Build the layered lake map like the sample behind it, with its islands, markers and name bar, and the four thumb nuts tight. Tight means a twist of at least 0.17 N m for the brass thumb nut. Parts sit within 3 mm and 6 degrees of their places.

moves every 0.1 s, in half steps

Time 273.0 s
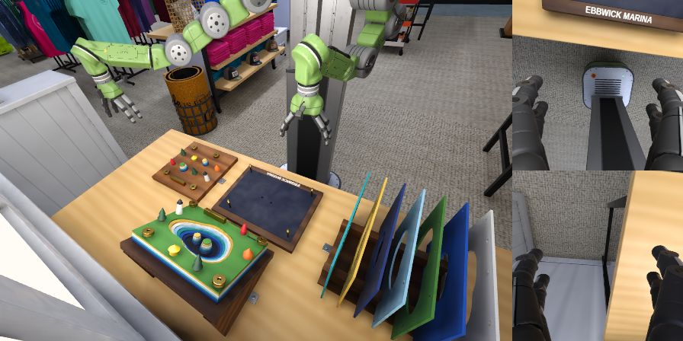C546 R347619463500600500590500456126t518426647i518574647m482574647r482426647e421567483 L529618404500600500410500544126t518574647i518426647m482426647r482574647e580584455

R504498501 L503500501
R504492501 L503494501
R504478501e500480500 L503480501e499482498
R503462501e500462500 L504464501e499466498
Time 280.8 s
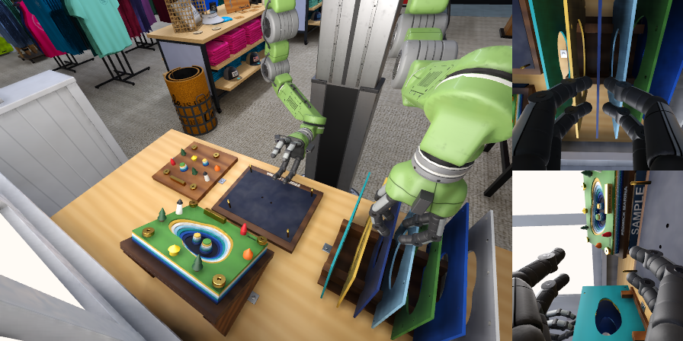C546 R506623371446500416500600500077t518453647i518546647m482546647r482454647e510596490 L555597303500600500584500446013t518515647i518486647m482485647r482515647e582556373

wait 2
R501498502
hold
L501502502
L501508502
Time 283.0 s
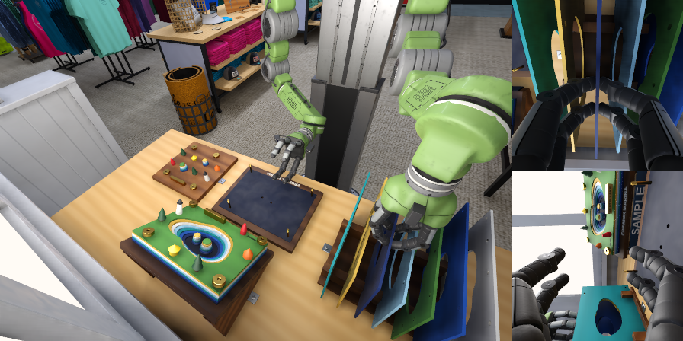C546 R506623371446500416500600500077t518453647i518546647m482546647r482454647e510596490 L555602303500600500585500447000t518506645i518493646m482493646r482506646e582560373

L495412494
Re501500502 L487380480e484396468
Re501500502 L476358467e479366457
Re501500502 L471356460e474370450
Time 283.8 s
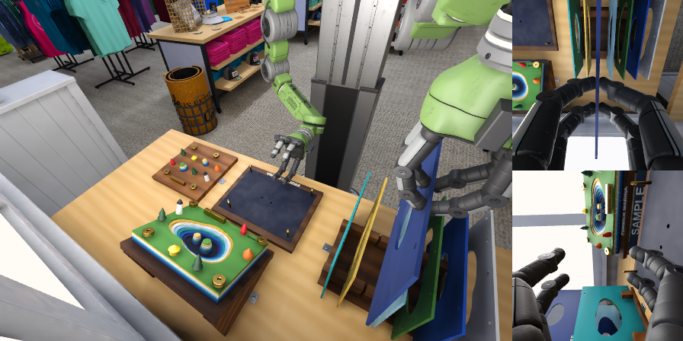C546 R506623371446500416500600500077t518453647i518546647m482546647r482454647e510596490 L545555291500600501582500443000t518506645i518493646m482493646r482506646e574519358

L446482535498542501500
L419494558498560501500e460502529
L398498572500574500500e451506533
L388500578500582500500e447506533
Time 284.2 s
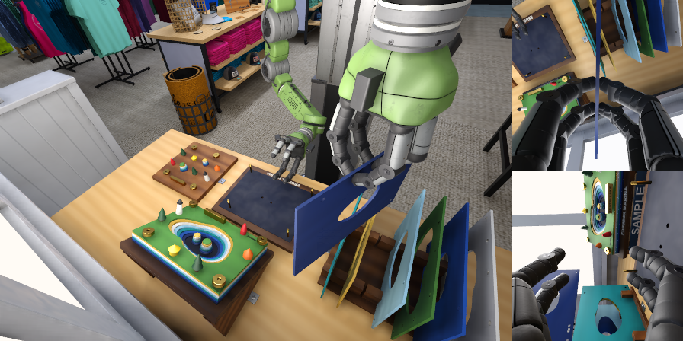C546 R507623371446500416500600500077t518453647i518546647m482546647r482454647e510596490 L527555303500600500548500412000t518506645i518493646m482493646r482506646e567519364

L387498576500584500500e445500533
L388500578500584500500e444500531
L392502583500584500500
L397512589501584502500
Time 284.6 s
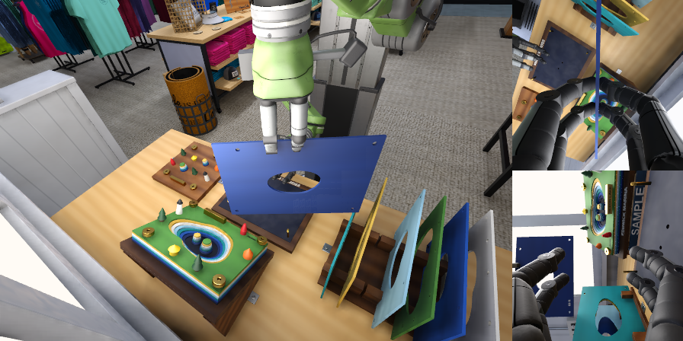C546 R506623371446500416500600500077t518453647i518546647m482546647r482454647e510596490 L503556320501600500487500401000t518506645i518493646m482493646r482506646e555518371

Re504500498 L413530604501576502500e458532549
L434556623501564502500
L466578629501546502500
L498586619500524500500
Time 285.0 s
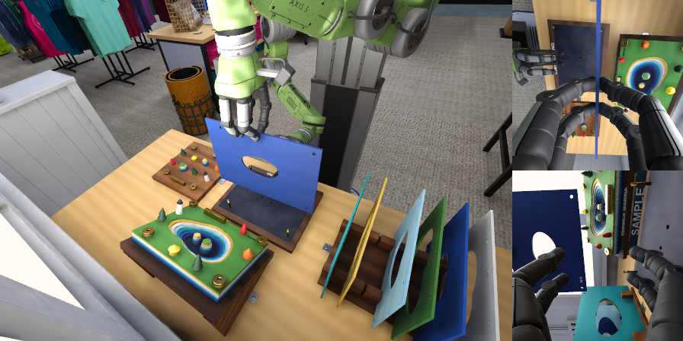C546 R506623371446500416500600500077t518453647i518546647m482546647r482454647e510596490 L490569345500600500447500415000t518506645i518493646m482493646r482506646e550529385

L518582604500508500500e538574566
Re500502500 L526576587e542560556
L521558563e533540540
L513532534e518520521
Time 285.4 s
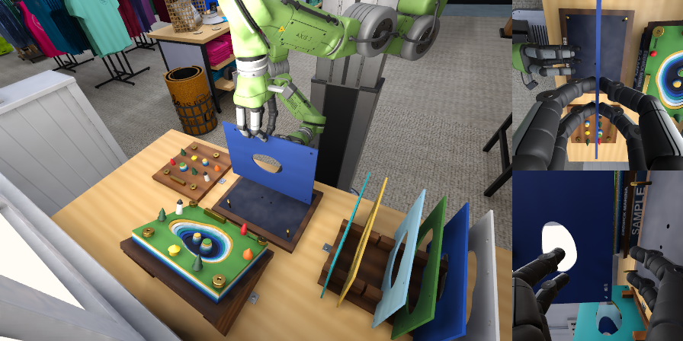C546 R506623372446500416500600500077t518453647i518546647m482546647r482454647e510596490 L494583362500600499446499416000t518506645i518493646m482493646r482506646e558543397

Re500500500 L506512513e504510505
hold
hold
hold
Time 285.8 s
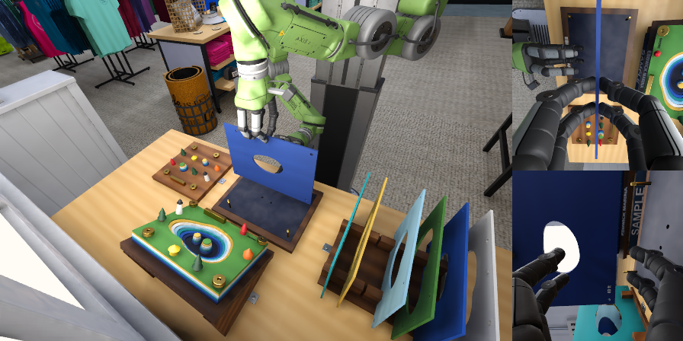C546 R506623371446500416500600500077t518453647i518546647m482546647r482454647e510596490 L494584362500600500446500416000t518506645i518493646m482493646r482506646e559544398

hold
hold
Lt500472481m500542465r500459466
R504498500 L503498501
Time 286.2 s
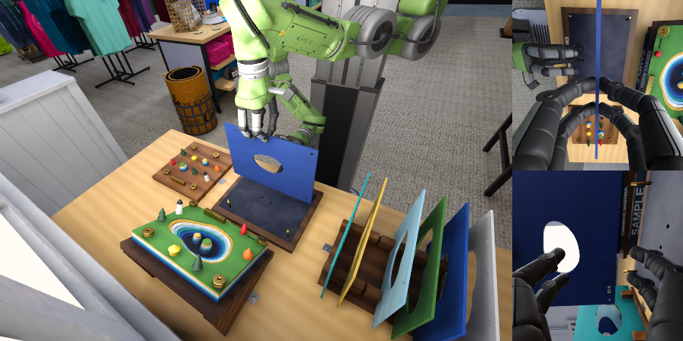C546 R506623371446500416500600500077t518453647i518546647m482546647r482454647e510596490 L495584362500600500446500416000t518506645i518493646m482493646r482506646e559544398

hold
L504498500
hold
L503498501
R500500500
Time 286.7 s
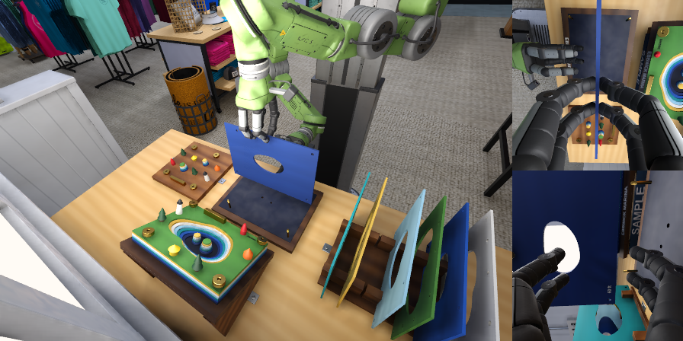C546 R507623371446500416500600500077t518453647i518546647m482546647r482454647e510596490 L495584362500600500446500416000t518506645i518493646m482493646r482506646e559544398

R494500492
R486500482499500503500
R478500470
R472500462499500503500
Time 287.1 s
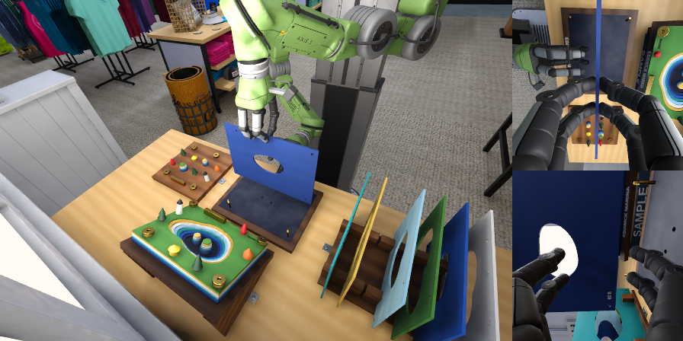C546 R503623367446499416499600499077t518453647i518546647m482546647r482454647e512597488 L495584362500600500446500416000t518506645i518493646m482493646r482506646e559544398

R476498465
R482500475
R491498484
R497498493
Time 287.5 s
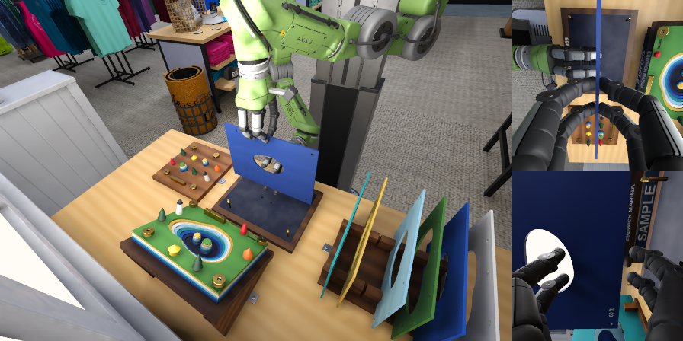C546 R499623361446498416498600499077t518453647i518546647m482546647r482454647e515598484 L495584362500600500446500416000t518506645i518493646m482493646r482506646e559544398

hold
hold
Rt500502500i500497500m500498500r500503500
Rt500508500i500492500m500492500r500508500
Rt500511500i500488500m500488500r500512500
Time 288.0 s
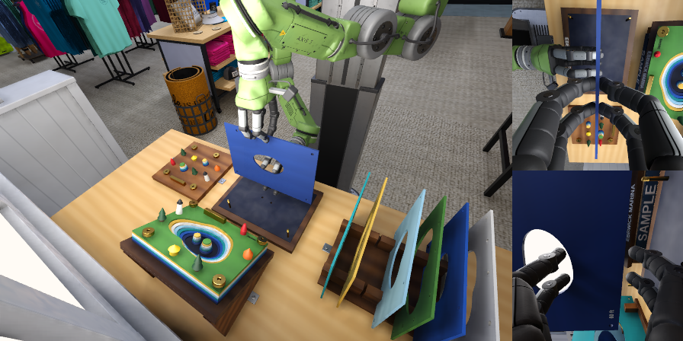C546 R499623361446498416499600499072t518456647i518544647m482544647r482456647e515598484 L495584362500600500446500416000t518506645i518493646m482493646r482506646e559544398

Rt500510500r500510500
Rt500505499i500492499m500492499r500509499
Rt500513497i500479496m500479496r500521496
Rt500522494i500466491m500467491r500534491
Rt500523495m500467491r500534491
Rr500533491
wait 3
Lt500485492i500524486m500525485r500476486
Lt499500500i500501500m500501500r500499500
Lt500501500i500499500m500499500r500501500
Lt500501500i500499500m500499500r500501500
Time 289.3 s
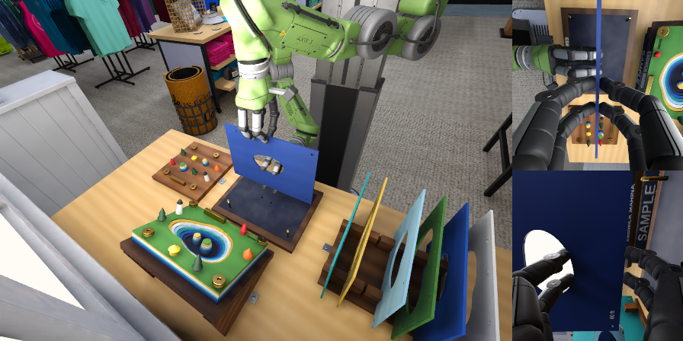C546 R499623361446499416499600499061t518461647i518538646m482538646r482462646e515598484 L495584362500600500446500416002t518508646i518491647m482491647r482509647e559544398

Lt500501499i500499499m500499499r500501499
Lt500502499i500498499m500499499r500502499
Lt500506500i500495499m500494499r500506499
Lt500506501i500495500m500494500r500506500
Lt500504501m500496500
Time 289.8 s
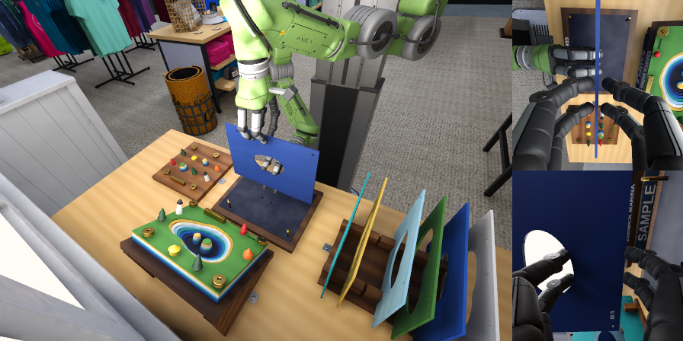C546 R499623361446499416499600499061t518461647i518538646m482538646r482462646e515598484 L495584362500600500446500416011t518513646i518487646m482487646r482513646e559544398

Lr500502501
hold
hold
L503492501
L503480501
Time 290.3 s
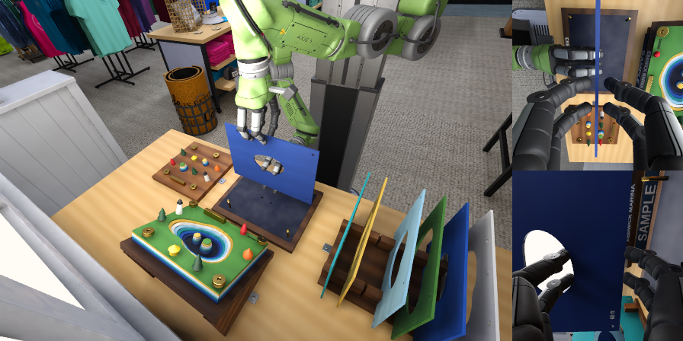C546 R499623361446498416499600499061t518461647i518538646m482538646r482462646e515598484 L495583362500600500446500416014t518515646i518485646m482485646r482515647e559544398

L504470500
L506464499500498500500
R502500504505500498500 L521472484500490500500
R501500508516500491500 L548490459500476500500
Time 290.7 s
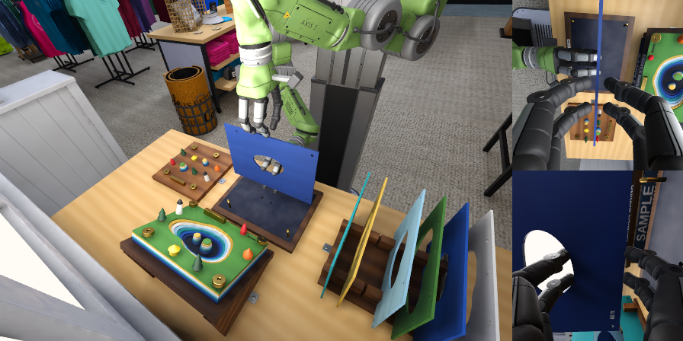C546 R499623361446502416500600502061t518461647i518538646m482538646r482462646e515598484 L498577360500600500451500413014t518515646i518485646m482485646r482515647e560539397

R503500512530502480500 L578510435500460500500
R505500517544502472500 L603516412500446500500
R509500520553500466500 L617520400500438500500
R509502520558500463500 L622522395500436500500
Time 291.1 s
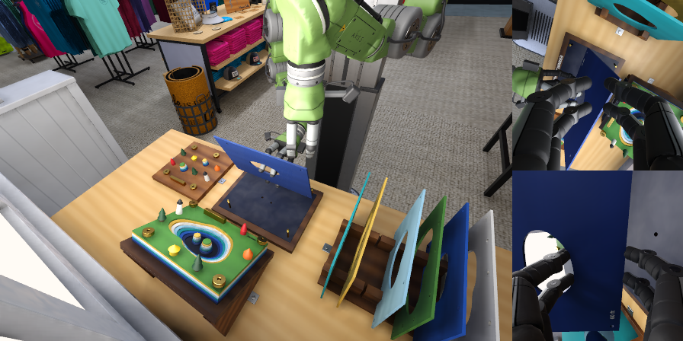C546 R499625365450540423522592534061t518461647i518538646m482538646r482462646e514597489 L519581340499600500489500401014t518515646i518485646m482485646r482515647e570544392

R510504517562500462500 L620522396499436498500
R510506517562500462500 L619522394499434498500
R508506518561500460500 L619522394499434498500
R505508517562500462500 L619522394499436498500
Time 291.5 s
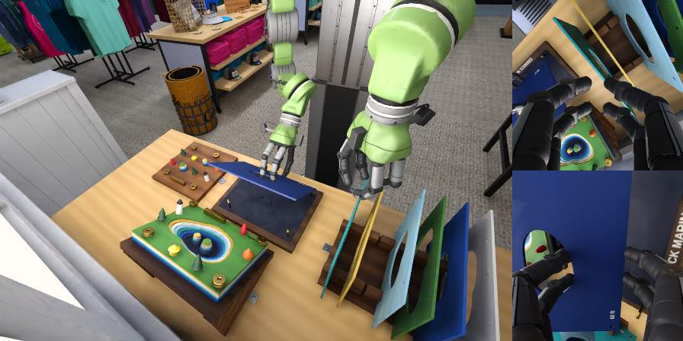C546 R501627370468581451543559568061t518461647i518538646m482538646r482462646e517598477 L545586318500600501536501407014t518515646i518485646m482485646r482515647e579548383

R504508518562500462500e503500433 L620522396499436498500e536494443
R504508518562502462500 L621520394497434499500
R503506516559504465500 L614518401497438499500
R503504512546502471500 L603518411497446499500
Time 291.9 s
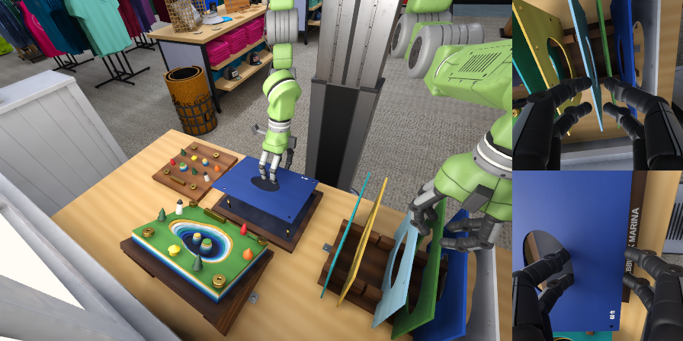C546 R503629374492599489553514584061t518461647i518538646m482538646r482462646e516595455 L570591296499600501574501433014t518515646i518485646m482485646r482515647e587548369

R500516509530502480500 L577518433497458499500
R499532507517502490500 L546522462497474499500
R497534508 L520522487497488499500
R499520507 L504518500
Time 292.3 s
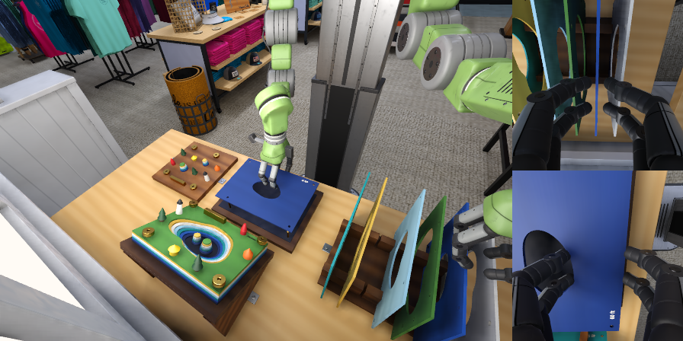C546 R503635375499600500554500584061t518461647i518538646m482538646r482462646e514593449 L579596287500600501585501447014t518515646i518485646m482485646r482515647e591550362

R498506505 L499510503
L497506503
hold
R501500502500500500500 L499498503
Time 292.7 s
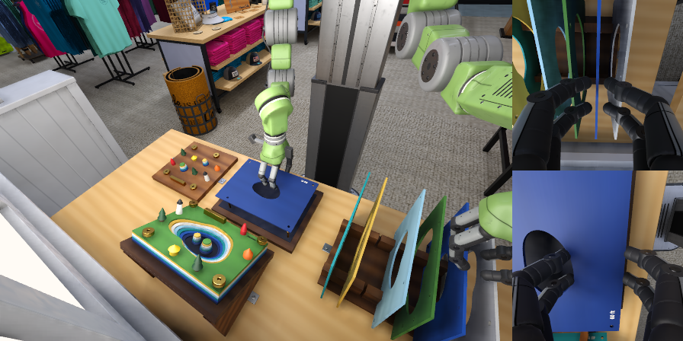C546 R503636375499600500554501584061t518461647i518538646m482538646r482462646e514594449 L579598287500600500584500446014t518515646i518485646m482485646r482515647e591552362

hold
Ri499467491m499468491r499532491 L500500504
R497500503 L500506504
R497504503 L499516503
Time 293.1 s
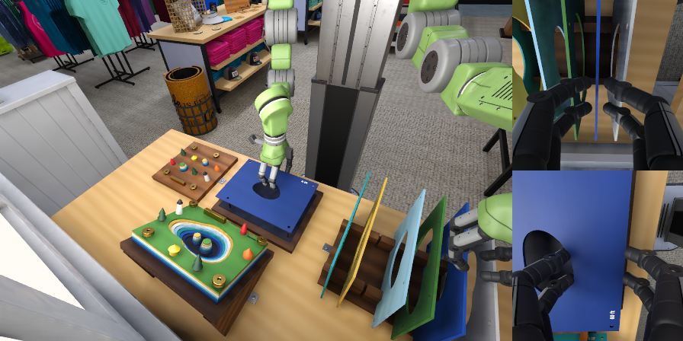C546 R503636375499600500554500584061t518461647i518538646m482538646r482462646e514594449 L579599287500600500584500446014t518515646i518485646m482485646r482515647e591552362

R499508503 L499526503
R499510503t501522495i499467491m499468491r499532491 L499530503
R498510501500502500500i499467491m499468491r499532491 L499526503
R499514503i499467491m499468491r499532491 L500518504t500496501i500504501m500504501r500495500
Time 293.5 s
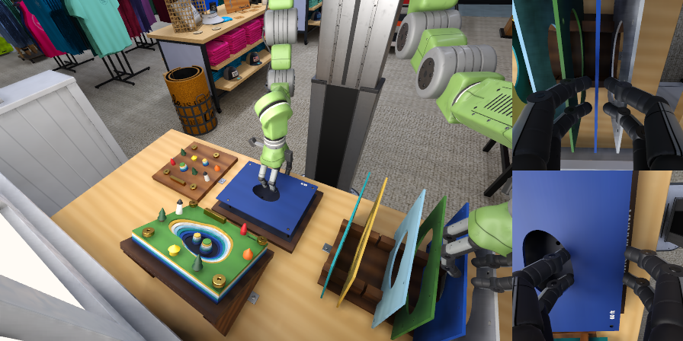C546 R503639375499600501555500584061t518461647i518538646m482538646r482462646e514594449 L579605287500600500584500446014t518515646i518485646m482485646r482515647e591556362

R499520503i499467491m499468491r499532491 L500508504
R500524504i499467491m499468491r499532491 L500502504t500495500i500504500m500505500r500495500
R500526504i499467491m499468491r499532491 Lt500494500i500506500m500506500r500494500
R499524503i499467491m499468491r499532491 Lt500494500i500506500m500506500r500495500
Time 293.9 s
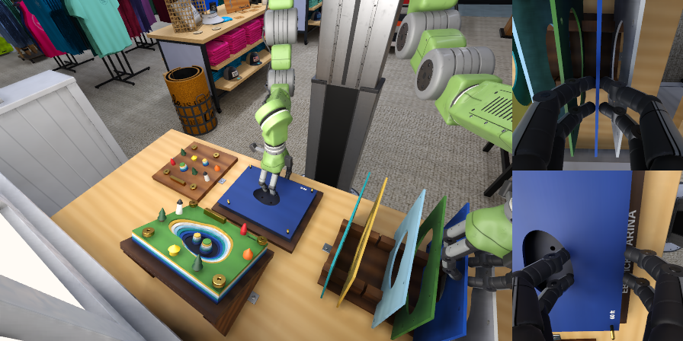C546 R503645375499600501555500584061t518461647i518538646m482538646r482462646e514594450 L579606287500600500584500446002t518508647i518490647m482491647r482509647e591557363

R499516503i499467491m499468491r499532491 Lt500495500m500506500r500494500
R499506503t500511498i499483497m499483497r499517497 Lt500493496i500510495m500510495r500490495
Rt500499500i500499500m500499500r500500501 Lt500481489i500527484m500528483r500473484
Ri500501500m500501500r500499500 Lt500471480i500541469m500541468r500460469
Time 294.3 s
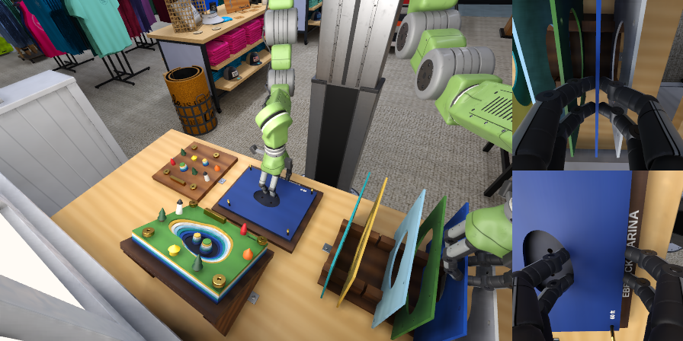C546 R503646375499600500555500584064t518460647i518539646m482540646r482461647e514594451 L579606287500600500584500446000t518506646i518492647m482493647r482507646e591557363

Rt500499500i500501500m500501500r500499500 Lt500468477i500543465m500543464r500457465
Rt500498500i500501500m500501500r500498500 Lt500469478m500543465r500458466
Ri500501500m500501500 Li500542466
L499494503
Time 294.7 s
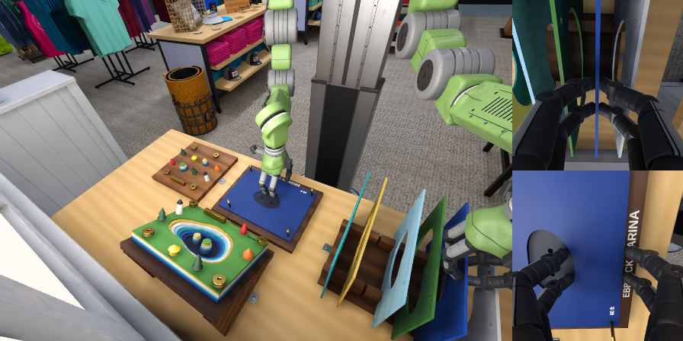C546 R503646375499600500555500584067t518458647i518541647m482541646r482460646e514594451 L579606287500600500584500446000t518506646i518493646m482493646r482506646e591557363

Rr500498500 L499490503
L501474502
Rt500501500r500497500 L499446503
R501490502 L494412496
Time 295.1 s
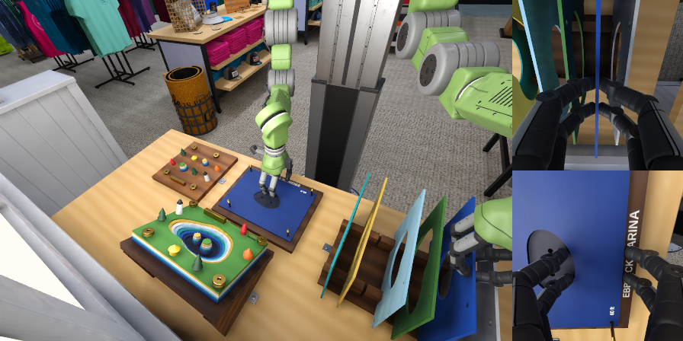C546 R503646375499600500555500584067t518458647i518541647m482541646r482459646e514594451 L579598287500600500584500446000t518506646i518493646m482493646r482506646e591554362

R501476502 L486376482
R499458503498500501500t500498500i500503500m500503500r500497500 L479356472
R499446503497500503500 L476352465
R502446504489498509500 L474366466
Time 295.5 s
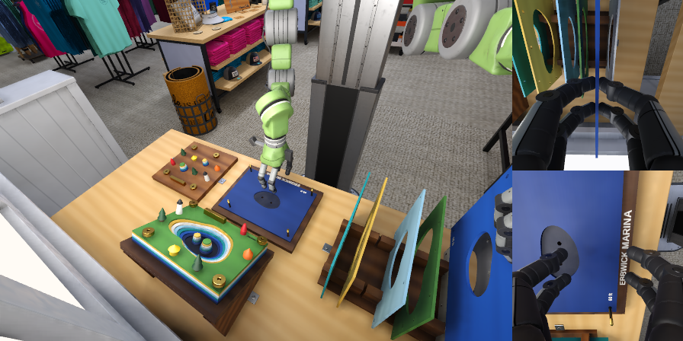C546 R503637375497600498555503584071t518456647i518543647m482544646r482456646e514594450 L574569280500600500584500446000t518505646i518493646m482493646r482506646e588533354

R505456502473498518500 L476380471
R506470504459500527500 L469410490500508500500
R509480505447500534500 L454450518498520501500
R509486505442500537500 L427482548498538501500
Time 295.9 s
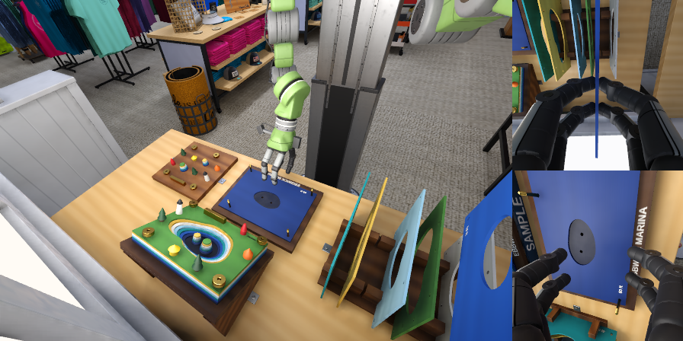C546 R504631374476592468549540577072t518456647i518544646m482544646r482455646e517597465 L566555279500600500579500438000t518505646i518493646m482493646r482506646e584516350

R508486503437500537500 L396494570500554500500
R505488502438500538500e493498569 L371498584500566500500e440516547
R506488499438498538500e474490588 L361500590500572500500e438522547
R505492498436496539500 L361502590500574500500
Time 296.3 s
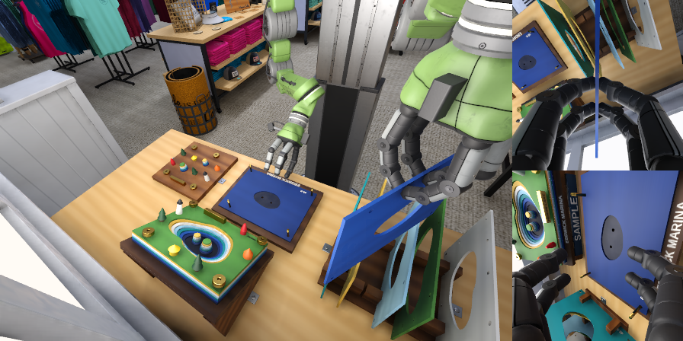C546 R504627373455559434532580550072t518456647i518544646m482544646r482455646e515597487 L539554297500600500540500408000t518505646i518493646m482493646r482506646e573519360

R508492499436496539500 L363500590500574500500
R510494498438498538500 L363502591500574500500
R510492498444498536500e494500501 L365498591501572502500e430500534
R510494498454496529500 L369508600501572502500
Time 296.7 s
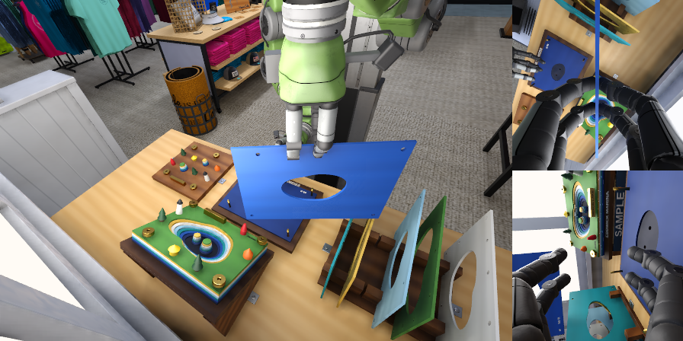C546 R506624371446514417507599512072t518456647i518544646m482544646r482455646e510595492 L509555316500600500486500401000t518505646i518493646m482493646r482506646e559519370

R508496499468498521500 L376524614501570502500
R506498499482498513500 L401548627500560500500
R503498501492500506500 L437570635500544500500
L478582628501528502500
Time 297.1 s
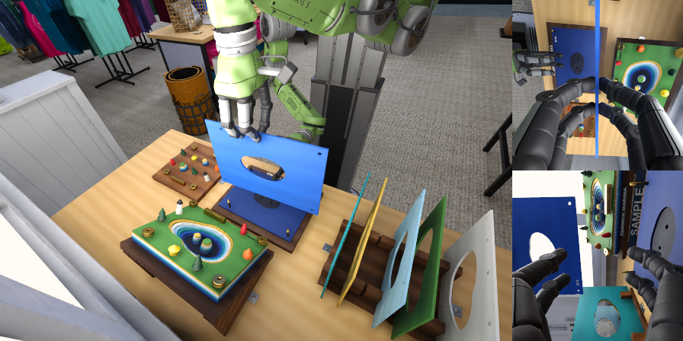C546 R506623371446500416500600500072t518456647i518544646m482544646r482455646e510596489 L490567343501600499448500414000t518505646i518493646m482493646r482506646e550527383

L509588614
L524580592e541570558
L525564570e537544545
L518542545e526524528
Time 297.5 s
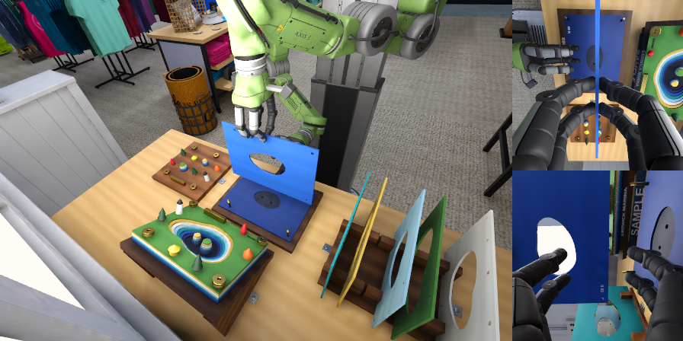C546 R506623371446500416499600500072t518456647i518544646m482544646r482455646e510596489 L494583361500600499446499416000t518505646i518493646m482493646r482506646e558542396

L509520520502500499500
hold
hold
hold
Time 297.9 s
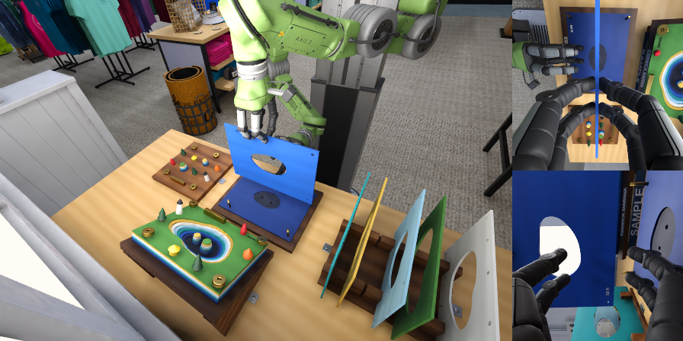C546 R506623371446500416500600500072t518456647i518544646m482544646r482455646e511596489 L494584362500600500446500416000t518505646i518493646m482493646r482506646e559543398

hold
R497498493m500499500r500501500
R489500481500498500500
R482500469
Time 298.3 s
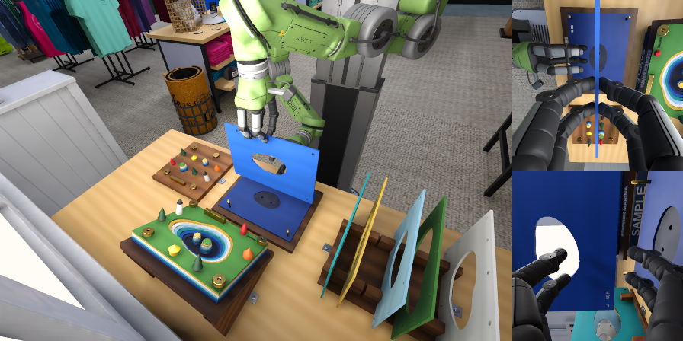C546 R504624368446500416500600500072t518456647i518544646m482544646r482456646e512596488 L494584362500600500446500416000t518505646i518493646m482493646r482506646e559543398

R477500464500498500500
R479500468
R485498476
R492498486 L502498504
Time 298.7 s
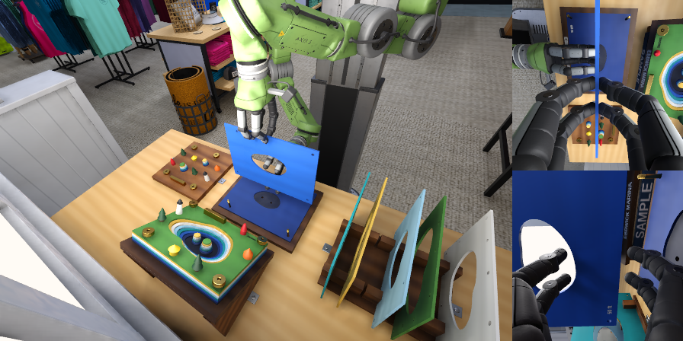C546 R500624361447500415500600500072t518456647i518544646m482544646r482456646e514597485 L494584362500600500446500416000t518505646i518493646m482493646r482506646e559543398

R497498493
hold
Lt500471480
hold
Rt500506500i500494500m500494500r500506500
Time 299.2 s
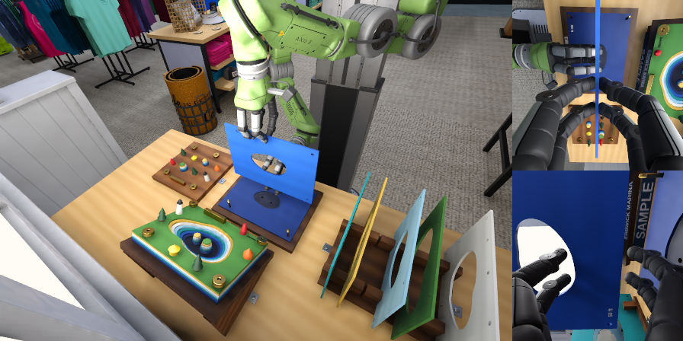C546 R500623361447500415500600500072t518456647i518544646m482543646r482456646e515597484 L494584362500600500446500416000t518505646i518493646m482493646r482506646e559543398

Rt500511500i500489500m500489500r500511500
Rt500512500i500488500m500489500r500512500
Rt500505499i500491499m500491499r500509499
R501500502t500513497i500480496m500480496r500520496
Rt500522494i500468491m500467491r500532491
Rt500523494i500467490m500466490r500534490
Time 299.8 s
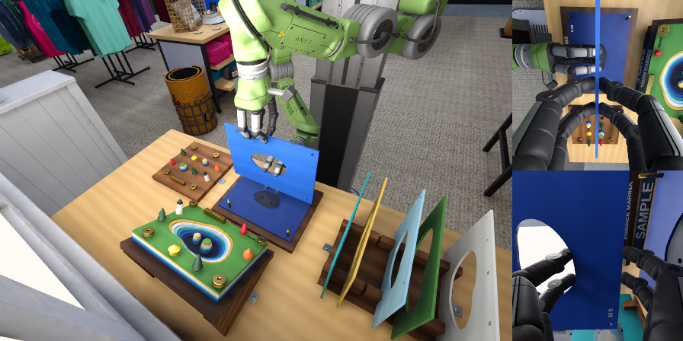C546 R500624361447500415500600500055t518464646i518535646m482536646r482464646e515597484 L494584362500600500446500416000t518506646i518493646m482493646r482506646e559544398

Rm500467490
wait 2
Lt500484491i500525486m500525486r500476486
Lt500501500i500501500m500501500r500499500
Li500499500m500499500r500501500
Lt500501500i500499500m500499500r500501500
Lt500501499i500499499m500499499r500501499
Lt500502499i500498499m500498499r500502499
